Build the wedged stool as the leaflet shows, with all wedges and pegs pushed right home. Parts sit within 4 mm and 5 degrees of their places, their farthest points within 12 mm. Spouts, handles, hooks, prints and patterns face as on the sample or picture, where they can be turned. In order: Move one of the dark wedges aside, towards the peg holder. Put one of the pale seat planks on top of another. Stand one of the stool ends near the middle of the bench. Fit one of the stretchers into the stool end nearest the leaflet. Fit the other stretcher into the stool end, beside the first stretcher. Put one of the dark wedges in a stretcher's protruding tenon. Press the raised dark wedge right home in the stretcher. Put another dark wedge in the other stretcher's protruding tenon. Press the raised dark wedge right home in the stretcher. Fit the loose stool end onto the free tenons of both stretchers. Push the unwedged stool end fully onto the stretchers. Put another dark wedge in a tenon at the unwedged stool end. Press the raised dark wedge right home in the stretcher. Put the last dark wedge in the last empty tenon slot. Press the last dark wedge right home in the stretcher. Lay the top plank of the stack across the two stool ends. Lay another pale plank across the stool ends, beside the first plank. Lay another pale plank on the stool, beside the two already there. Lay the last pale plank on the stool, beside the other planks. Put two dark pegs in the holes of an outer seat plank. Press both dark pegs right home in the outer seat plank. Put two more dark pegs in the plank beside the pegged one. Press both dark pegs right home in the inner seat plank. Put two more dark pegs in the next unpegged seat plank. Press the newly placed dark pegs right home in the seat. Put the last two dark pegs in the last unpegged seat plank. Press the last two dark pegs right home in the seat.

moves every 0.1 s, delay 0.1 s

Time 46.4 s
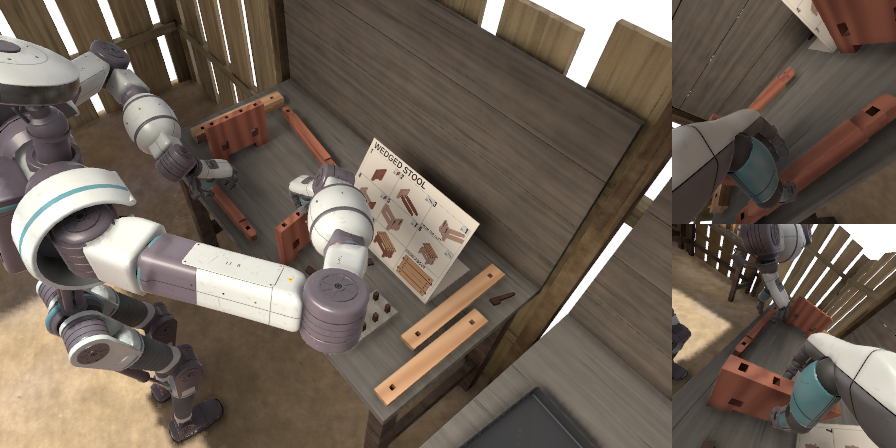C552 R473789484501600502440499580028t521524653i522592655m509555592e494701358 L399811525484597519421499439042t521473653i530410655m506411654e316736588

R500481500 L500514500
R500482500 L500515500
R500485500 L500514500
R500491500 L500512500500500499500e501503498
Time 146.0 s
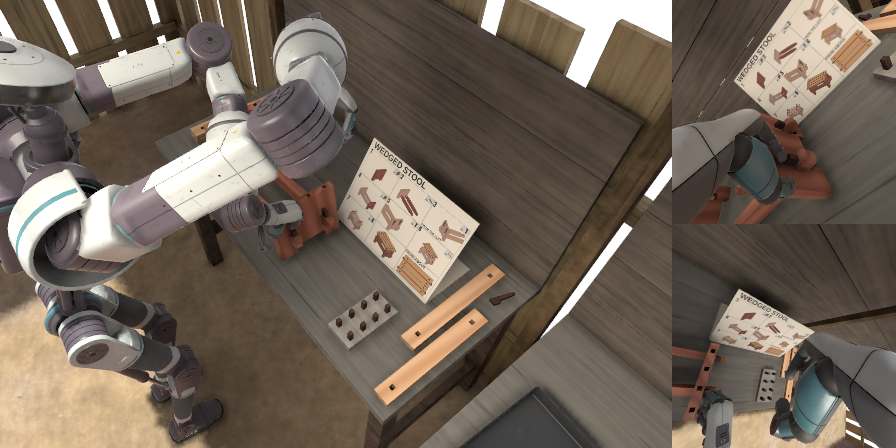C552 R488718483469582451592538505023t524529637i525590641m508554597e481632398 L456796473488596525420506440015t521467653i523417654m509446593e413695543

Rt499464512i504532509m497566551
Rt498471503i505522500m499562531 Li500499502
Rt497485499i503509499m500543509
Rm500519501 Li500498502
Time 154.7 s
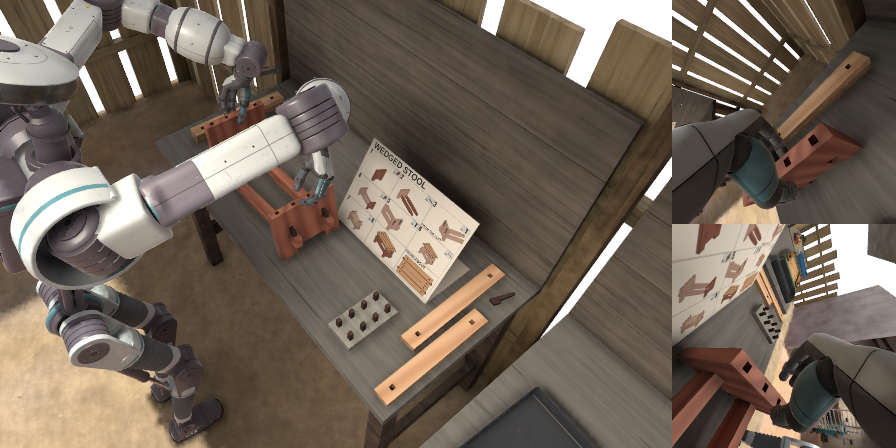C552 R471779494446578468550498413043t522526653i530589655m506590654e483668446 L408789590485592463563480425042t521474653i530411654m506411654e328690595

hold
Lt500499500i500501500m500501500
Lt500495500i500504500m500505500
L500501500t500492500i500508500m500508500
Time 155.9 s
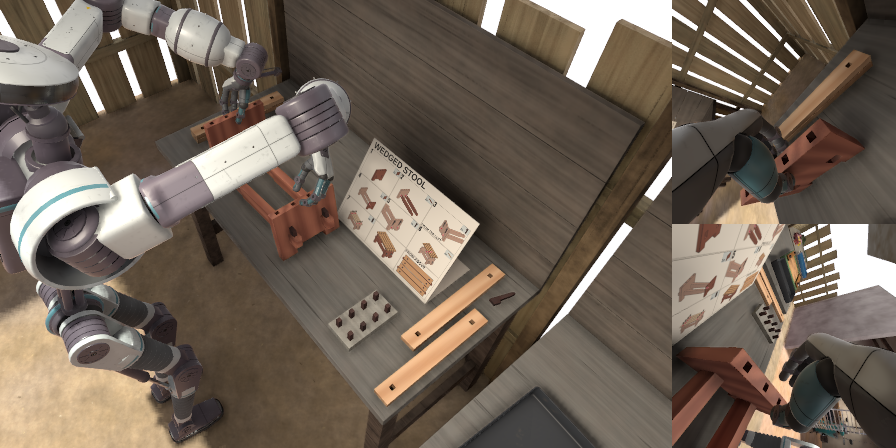C552 R471779494446578468550498413043t522526653i530589655m506590654e483668446 L408790590485592464563481425020t523461652i535421654m507420654e328691595

hold
hold
hold
hold
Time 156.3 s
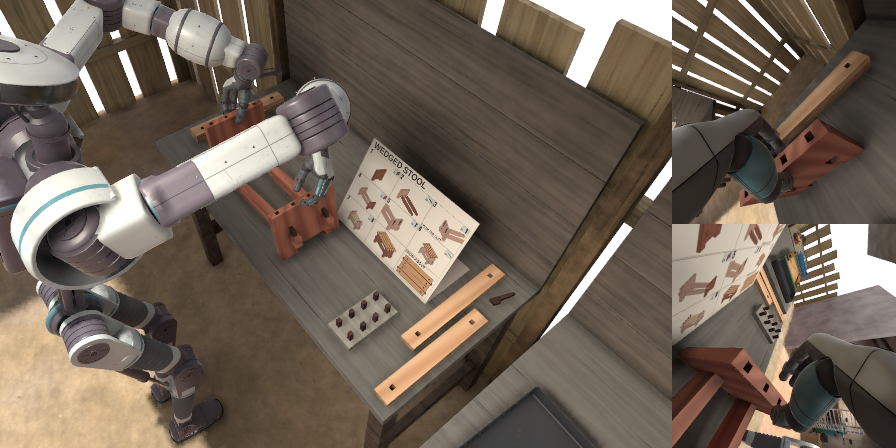C552 R471779494446578468550498413043t522526653i530589655m506590654e483668446 L408790590485592464563481425020t521461652i529421654m506420654e328691595

R500503500 L500497500
R500506500 L500494499
R500512500 L502490494
R500516499 L504486487
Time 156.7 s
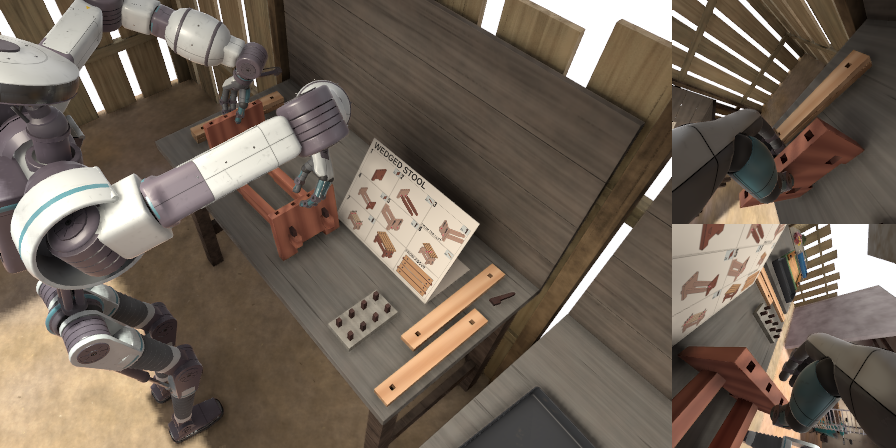C552 R471781494446577468550498413043t522526653i530589655m506590654e483669446 L408789589485592464563481425020t521460652i529421654m506420654e327691595

R500519498500501499500 L507485476500499500500
R500518498 L510488466e513495498
R500513499 L512495459500499500500e519497497
R500508500t500502500i500497500m500498500 L512501458e522501496
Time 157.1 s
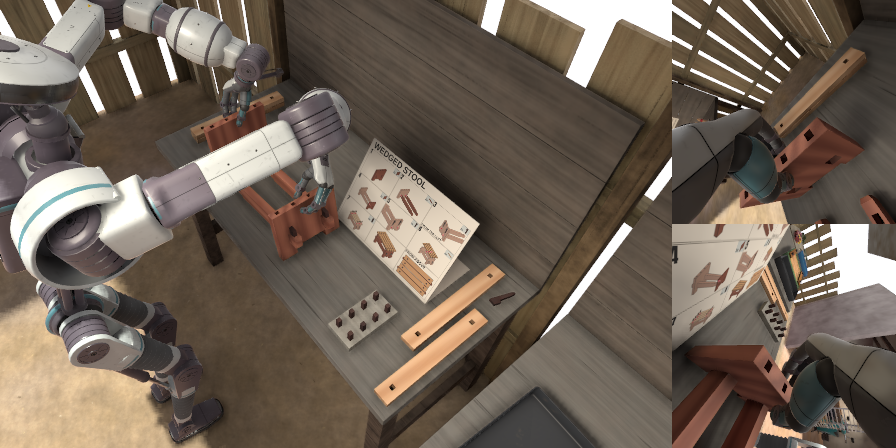C552 R471789493446578468549498413043t522526653i530589655m506590654e484674447 L411784578485592464564481425019t521460652i529421654m506420654e330689594

R500504500t500505500i500494500m500495500 L511504466499499500500e521504496
Rt500509500i500491500m500492500 L509506476e517505497
Rt500510500i500490500m500490500 L506507486499499500500e512505498
R499500500t500510500i500494500m500490500 L503505493
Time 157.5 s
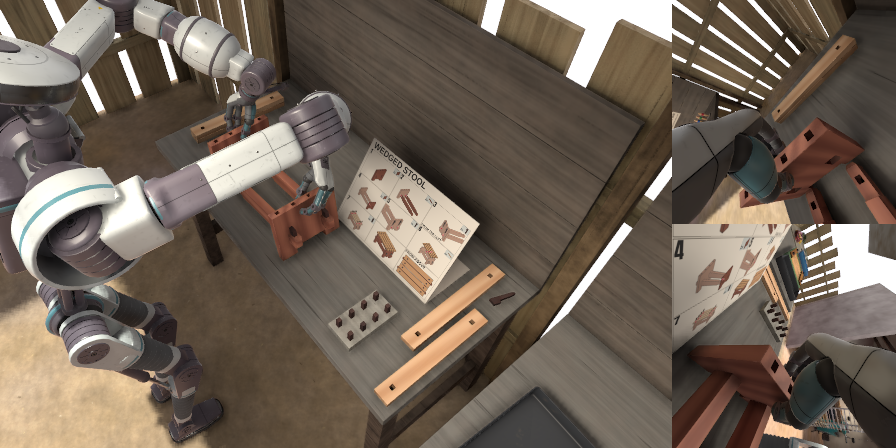C552 R471790493446578468549498413029t522533653i530582655m506583655e484676448 L416787564486592464565481426020t521461652i529421654m506420654e338690593

R500501499t500498500i500498500m500495500
R501504498501500501500t500509497i500491497m500497498
R503507495503500502500t503530489i499479492m501491495 L501499499
R505508492504500503500t506548478i499469486m501485493
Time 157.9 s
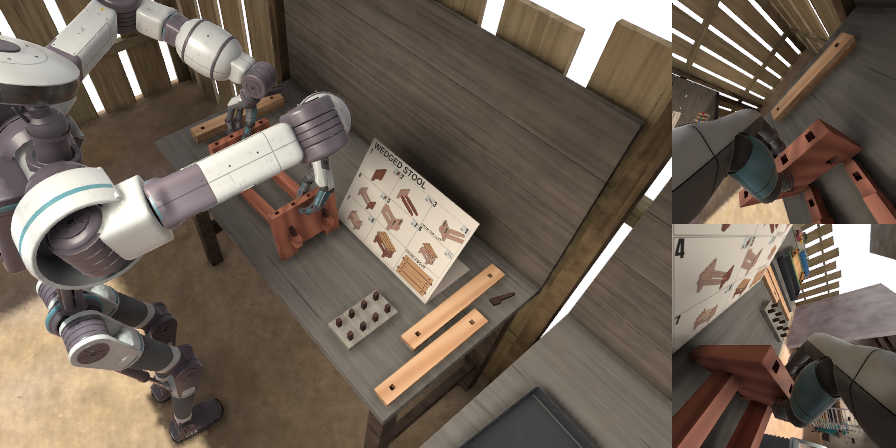C552 R471791493445578469549499413023t521535653i530578654m505578654e484676447 L416788564485592464565481426020t521461652i529421654m507420654e340691593

R508508488506500504500t508552474i500467485m501484493
R510508486507500505500i497467485e514507470 L501499500
R512508484508500506500m501485493e517513462
R510506483508500506500e515510464
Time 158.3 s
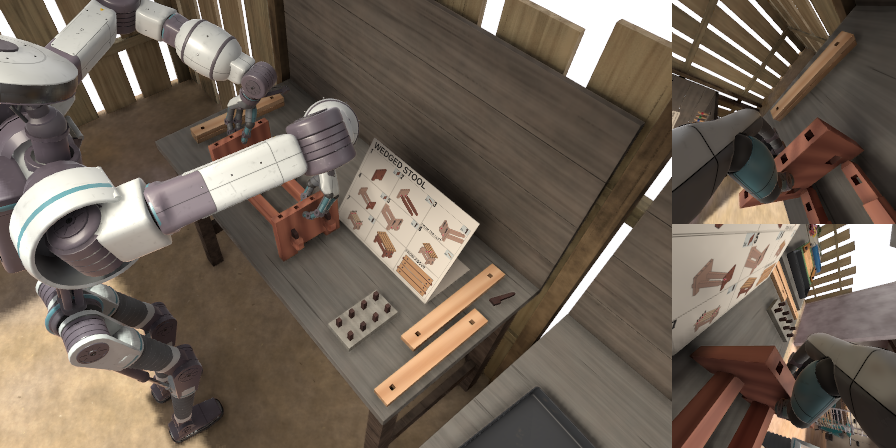C552 R475792490441577475549509413020t517536653i530576654m506577653e488677439 L416788563486592463565481426020t521461652i529421654m506421654e340691593

R507505486506500504500e510506473
R504505491504500503500e506504484
hold
hold
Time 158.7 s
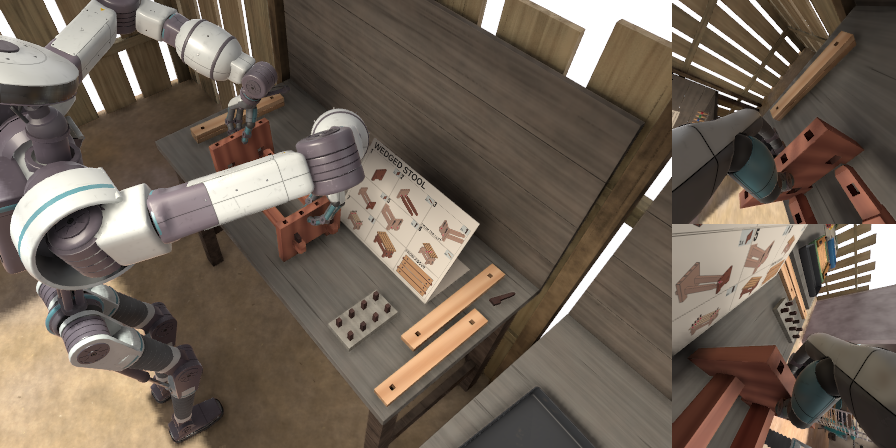C552 R478792486437575480548518414020t517536653i529576654m506577653e492679428 L416788563486592463565480427020t521461652i529421654m507421654e340691593

hold
R500504496
hold
hold
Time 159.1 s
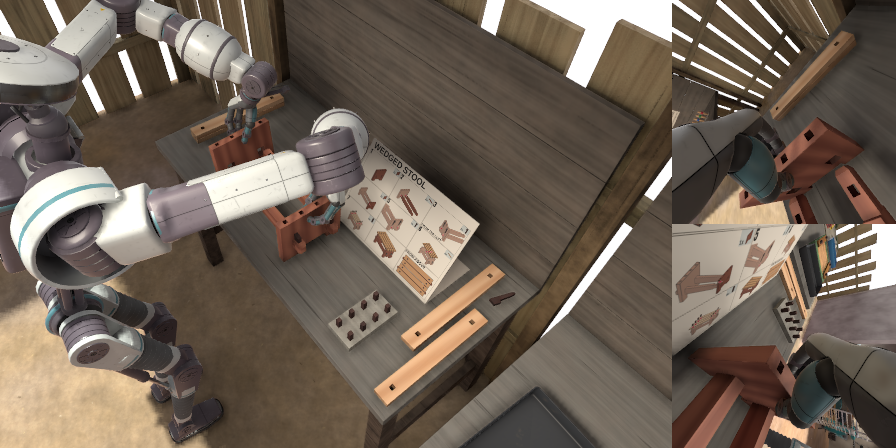C552 R477792486437575480548518414020t517536653i529576654m506577653e492679428 L416788563486592463565480427020t521461652i529421654m506421654e340691593

hold
L501497499t508454477m500519492
hold
hold
hold
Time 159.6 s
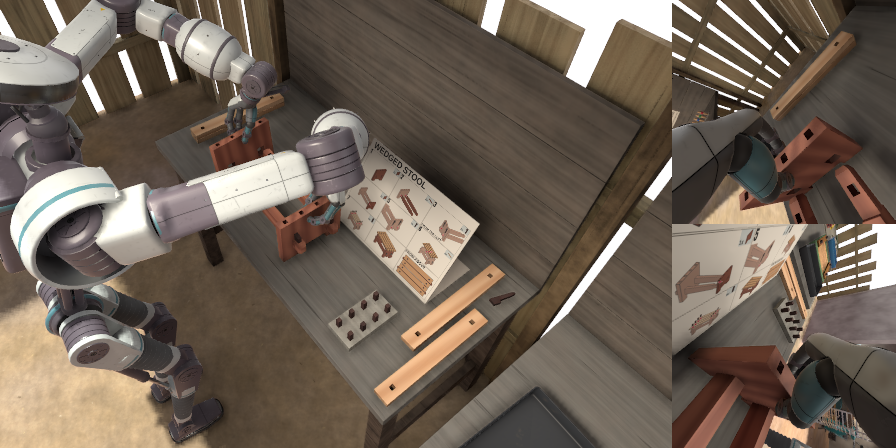C552 R477792486437575480548518414020t517536653i529576654m506577653e492679428 L416788563486592463565480427019t522461652i529421654m506421654e340691593

R499504498 L502499499501501501500
L503499498502502502500
R499504499 L505499496503503502500
R499504498 L506498496504503502500
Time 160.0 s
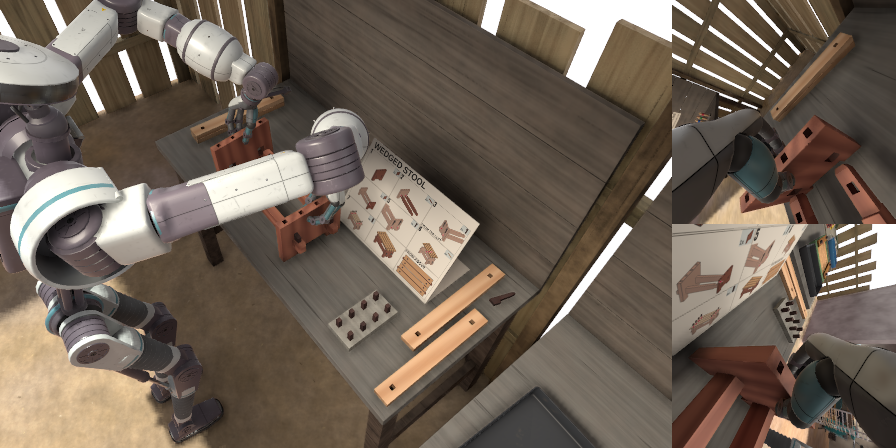C552 R477792486437575480548518414020t517536653i529576654m506576653e492679428 L417788563484592464564482425019t523461652i529421654m505422654e342691592

R499504498 L506499496504503502500
L504499497
L502499498501501501500
hold
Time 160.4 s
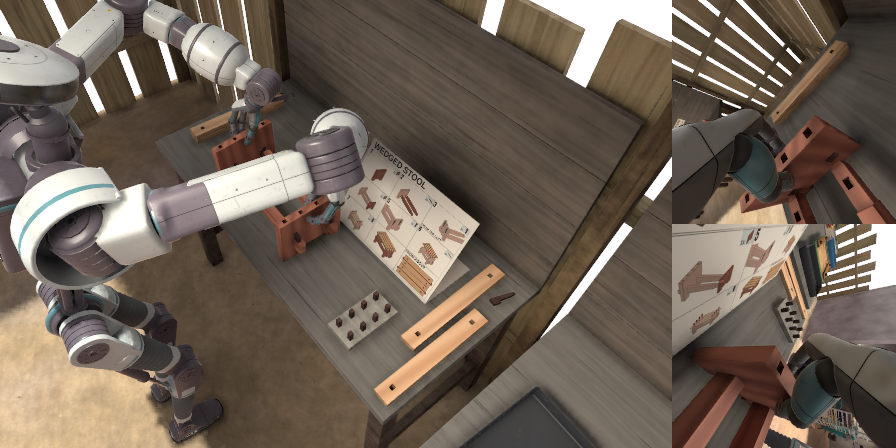C552 R477792486437575480548518414020t517536653i529576654m506576653e492679429 L418788562481593470562487422019t523461652i529421654m505422654e347690591

hold
Lt505454476m501517492
hold
L501498499500501500500
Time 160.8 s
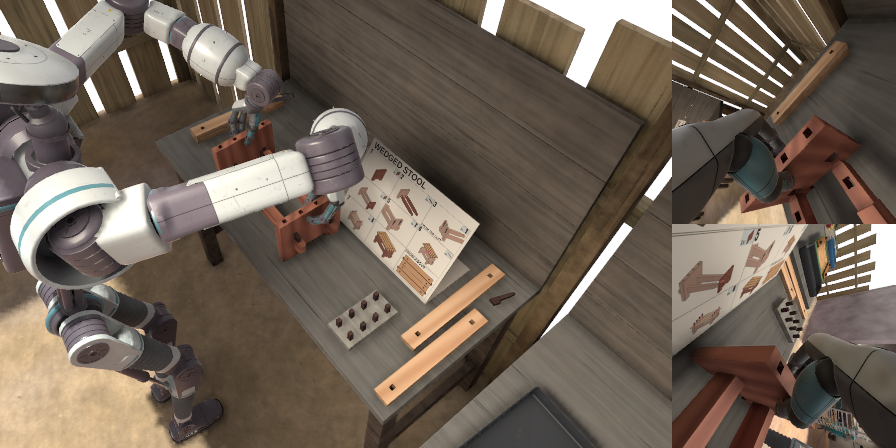C552 R477792486437575480549518414020t517536653i529576654m506576653e492679429 L418788562480593470561488422019t523461652i529421654m505422654e347690591

L502498499500502500500
L503498498499503499500
L503499496499504499500
L504499495
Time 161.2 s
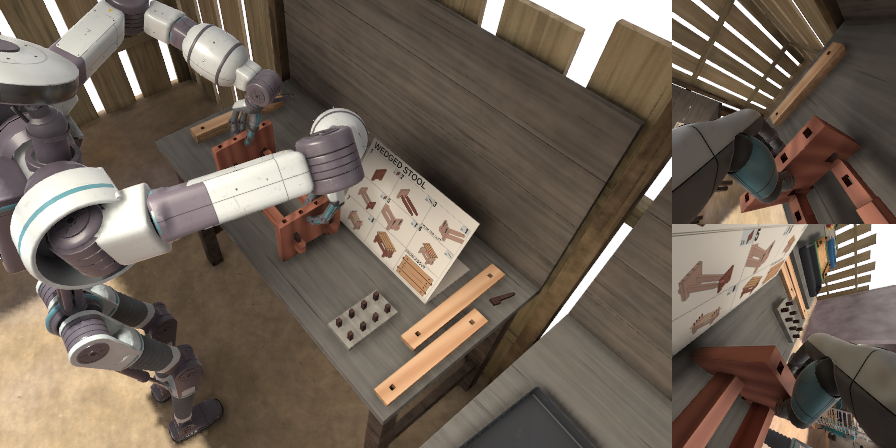C552 R477792486437575480548518414020t517536653i529576654m506576653e492679429 L419788561480593470559487420019t523461652i529421654m505422654e347690591

L506499493500502500500
L507499492
L506500492
L506500492
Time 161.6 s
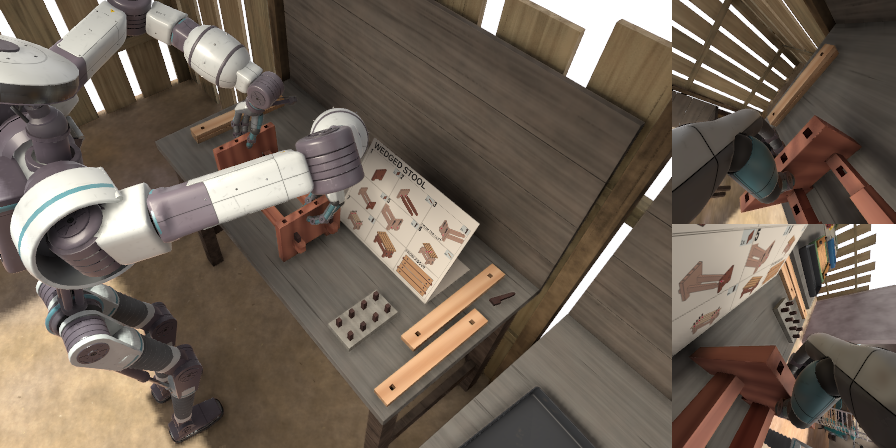C552 R477792486437575480549518414020t517536653i529576654m506576653e492679429 L421788559480593470556486418019t523461652i529421654m505422654e349691590

L507501492t504454477i501534485
L506501493
L504500495
hold
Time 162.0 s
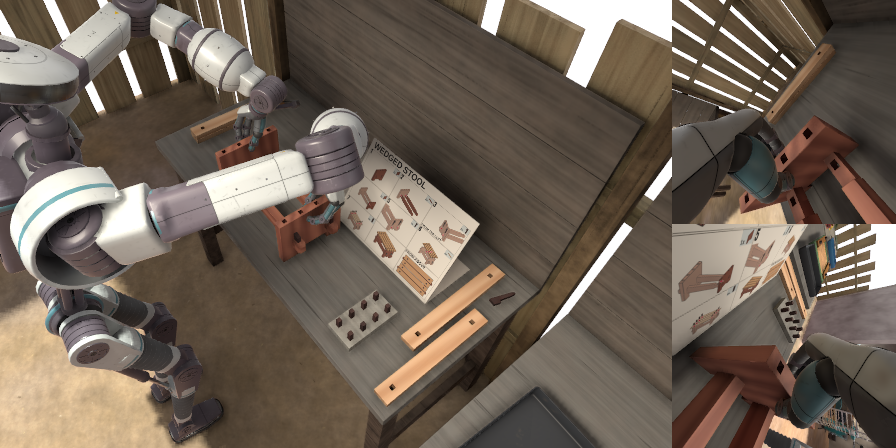C552 R477792486437575480548518414020t517536653i529576654m506576653e492679429 L423789556479593471556487418019t522461652i527421654m505422654e353692589

hold
hold
R500502499t506528491i500483494m500493498 L501500499t501475491i502518494m501509496
R500500500500500500500t500499500i500499500m500499500 L501500500500500500500t499500500i500501500m500501500
Ri500501500m500501500 L501499500t500501500i500499500m500499500
